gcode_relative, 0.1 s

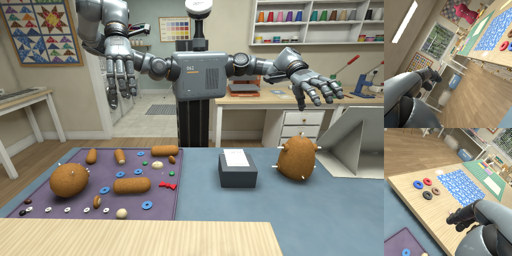R 504 -337 357, 0 0 -100, 100 0 0, 96, tips 17 -13 122, 29 106 123, 6 107 125, -18 107 121. L 642 183 282, 51 15 -84, -81 42 -42, 96, tips 17 37 106, 32 -130 106, 6 -131 108, -20 -130 104. Base. Camera 1068 -289 469, -88 21 -42, 24 97 -2

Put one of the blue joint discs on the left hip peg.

T2 G91 G1 X-11.3 Y7.6 Z-14.8 A-3.1 B5.1 C4.9 S96.0
